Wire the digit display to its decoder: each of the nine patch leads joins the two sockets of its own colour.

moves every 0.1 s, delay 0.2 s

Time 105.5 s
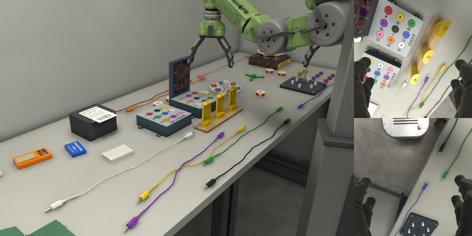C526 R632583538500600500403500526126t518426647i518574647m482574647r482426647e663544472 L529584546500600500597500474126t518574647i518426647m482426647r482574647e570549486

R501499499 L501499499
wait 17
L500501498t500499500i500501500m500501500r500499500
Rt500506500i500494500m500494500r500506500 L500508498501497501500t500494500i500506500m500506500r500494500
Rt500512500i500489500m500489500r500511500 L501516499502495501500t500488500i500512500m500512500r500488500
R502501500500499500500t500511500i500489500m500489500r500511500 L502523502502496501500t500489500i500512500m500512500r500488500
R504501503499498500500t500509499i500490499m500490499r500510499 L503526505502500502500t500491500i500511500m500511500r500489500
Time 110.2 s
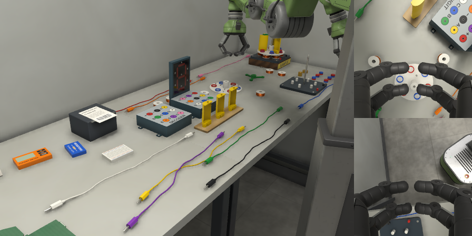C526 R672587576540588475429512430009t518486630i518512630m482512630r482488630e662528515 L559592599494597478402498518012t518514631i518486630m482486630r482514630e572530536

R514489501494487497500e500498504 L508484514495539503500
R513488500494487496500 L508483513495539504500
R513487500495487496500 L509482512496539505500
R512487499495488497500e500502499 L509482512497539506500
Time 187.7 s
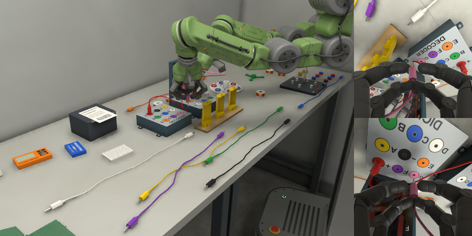C526 R511612563455588513478503402012t518486631i518514630m482507644r482493644e610571583 L508606516503592539400506492012t518514631i518486630m482495640r482506640e579568506

L500511504
L496506508r500481488
L493501510
L492499511
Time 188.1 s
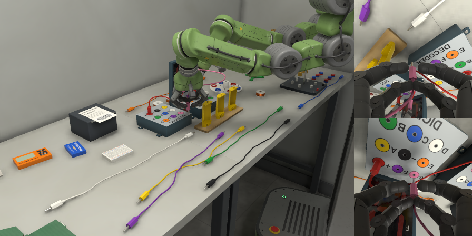C526 R511612563455588513478503402012t518486631i518514630m482507644r482493644e610571583 L508613517503592540401506492012t518514631i518486630m482495640r482506640e581572506

L493499512
L493499512
L492499512
L492499512
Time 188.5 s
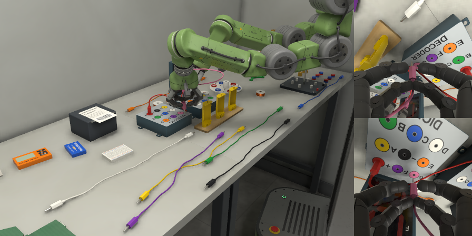C526 R511612563455588513478503402012t518486631i518514630m482507644r482493644e610571583 L504614522503592539401506492012t518514631i518486630m482495640r482506640e577573508

L492499511
L493499511
hold
L504499500
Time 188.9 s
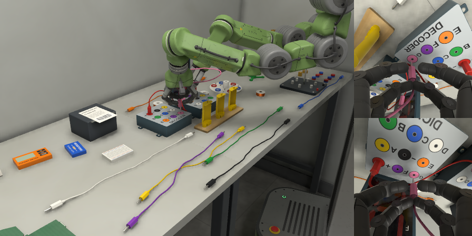C526 R511612563455588513478503402012t518486631i518514630m482507644r482493644e610571583 L500614527503592539401506492012t518514631i518486630m482495640r482506640e573573509

L510500496
L511500495
L509500496
hold
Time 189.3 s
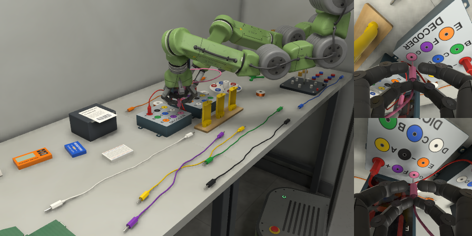C526 R511612563455588513478503402012t518486631i518514630m482507644r482493644e610571583 L501614527502592539400506492012t518514631i518486630m482495640r482506640e576573509

hold
hold
hold
hold
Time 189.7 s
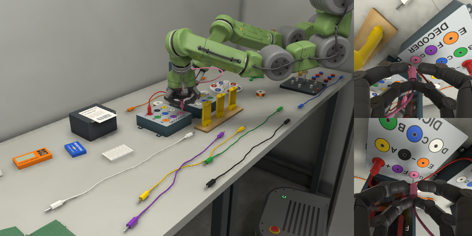C526 R511612563455588513478503402012t518486631i518514630m482507644r482493644e610571583 L503614526502592539401506492012t518514631i518486630m482495640r482506640e576574509

hold
hold
R505498500
R508498500
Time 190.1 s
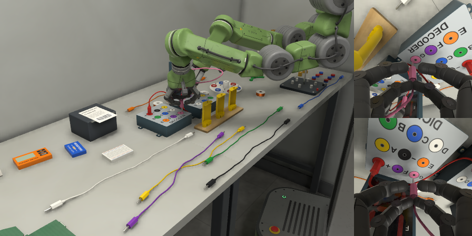C526 R511612563455588513478503402012t518486631i518514630m482507644r482493644e610571583 L503614526503592539401506492012t518514631i518486630m482495640r482506640e576574509

R512497500
R514496499
R515497499
R513498499499500499500
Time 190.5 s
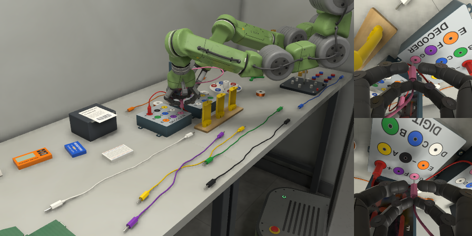C526 R514611563455588513478503402012t518486631i518514630m482507644r482493644e613573583 L503614526503592540401506492012t518514631i518486630m482495640r482506640e576574509

R507502500498500498500
R501506501497500497500
R497507502497500496500
R495505502497500496500
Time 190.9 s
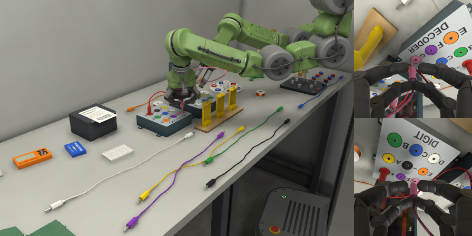C526 R518611562456589511478502402012t518486631i518514630m482507644r482493644e615574584 L503614526503592540400506492012t518514631i518486630m482495640r482506640e576574509

R494503502
R492500502
R491499501
R490498501
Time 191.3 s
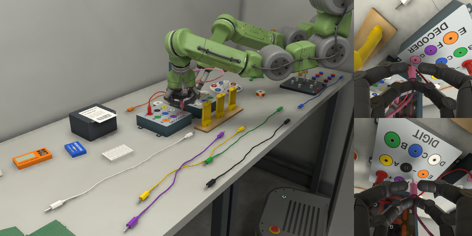C526 R516614563460591508478499402012t518486631i518514630m482507644r482493644e612572584 L503614526503592539401506492012t518514631i518486630m482495640r482506640e576574509

R490499502
R491499502
hold
hold
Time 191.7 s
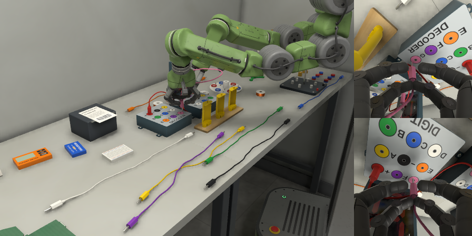C526 R511614563460591508478499402012t518486631i518514630m482507644r482493644e607570584 L503614526503592539401506492012t518514631i518486630m482495640r482506640e576574509

R503500500
hold
hold
hold
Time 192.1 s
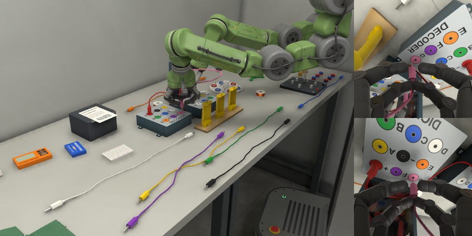C526 R510614563460591508478499402012t518486631i518514630m482507644r482493644e607570584 L503614526503592539401506492012t518514631i518486630m482495640r482506640e576574509

hold
hold
R502498500
hold
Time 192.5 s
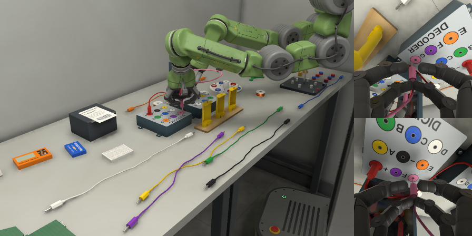C526 R510614563460591508478499402012t518486631i518514630m482507644r482493644e607570584 L503614526503592539401506492012t518514631i518486630m482495640r482506640e576574509

hold
hold
L500499499500505502500
L498499498500510504500
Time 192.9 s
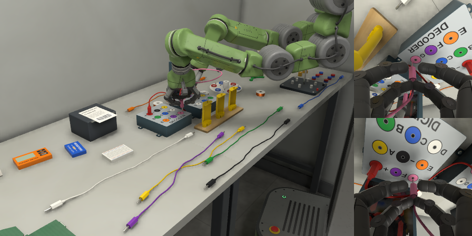C526 R510614563460591508478499402012t518486631i518514630m482507644r482493644e607570584 L503614526503592539401506492012t518514631i518486630m482495640r482506640e576574509

L498499498500512505500
L498499499500512505500
L498498499499511505500
L498498499499510505500
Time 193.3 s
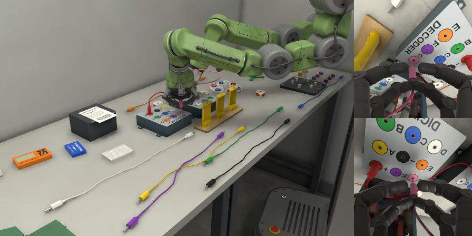C526 R510614563460591508478499402012t518486631i518514630m482507644r482493644e607570584 L502614525503592539400502504012t518514631i518486630m482495640r482506640e575573509

L500499499500507503500
hold
L501499500
hold
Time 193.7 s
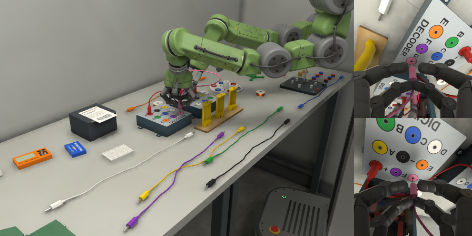C526 R510614563460591508478499402012t518486631i518514630m482507644r482493644e607570584 L501614525503592538402496519012t518514631i518486630m482495640r482506640e574571508

hold
R502499501500500501500 L502499500499500500500
R503500501 L502500500499500499500
R503500501500501501500 L503501502
L502501503
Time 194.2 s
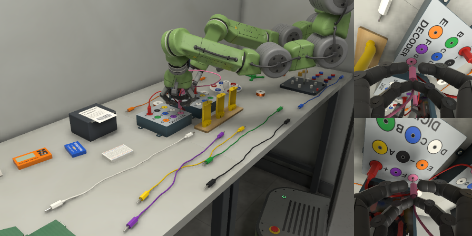C526 R510614563460591508478499402012t518486631i518514630m482507644r482493644e608571584 L501614524503592538402496519012t518514631i518486630m482495640r482506640e574571508

R499500501 L502502504
R498502501 L502503504
R499503501 L502504503
R501504500 L501503501
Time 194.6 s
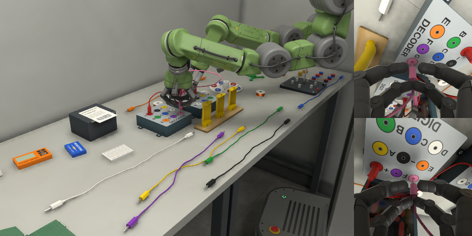C526 R510614563459591508477499403012t518486631i518514630m482507644r482493644e607571584 L501615526504592538402497519012t518514631i518486630m482495640r482506640e574572509

R502504500 L501503500m500518488
R502504500 L501504500
R502503501 L502504500r500482487
Rr500509496 Lm500518487
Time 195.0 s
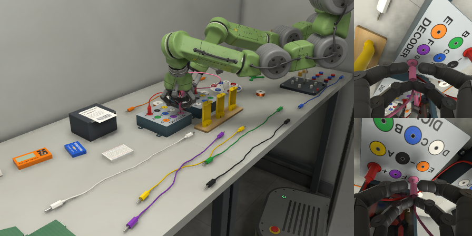C526 R510616563459591508477499403012t518486631i518514630m482507644r482493644e607571584 L501617526504592538402497519012t518514631i518486630m482495640r482506640e574573509

R501502501r500515492 Lr500481487
Rr500521488 L501502501
Rm500486493r500521487
Rm500480489r500513493 Lm500519488
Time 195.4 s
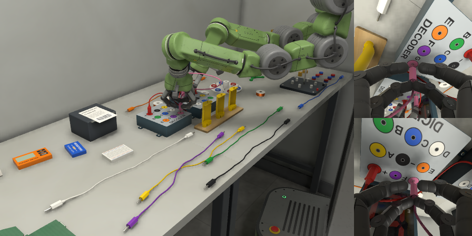C526 R510616563459591508477499403012t518486631i518514630m482507644r482494644e608572584 L501617526504592538402496519012t518514631i518486630m482495638r482506639e574573509

Rm500479488r500507496
Rm500479487r500506497
R501503501m500479487r500506498 L501503501
R501505501m500479487 L501506501
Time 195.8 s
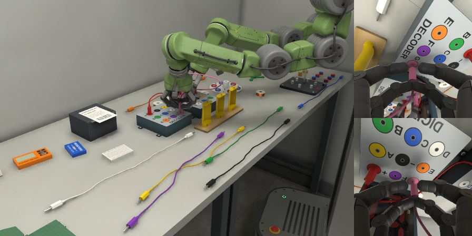C526 R510616563459591508477499403012t518486631i518514630m482506643r482495643e608572584 L501617526504592538402496519012t518514631i518486630m482495638r482506638e574573509

R501508501m500479487r500507498 L502509500
R502510500m500483490r500509497 L503510500
R502509500m500491496r500509497 L503509500
R504511500m500494498r500516495 L503511500r500480486
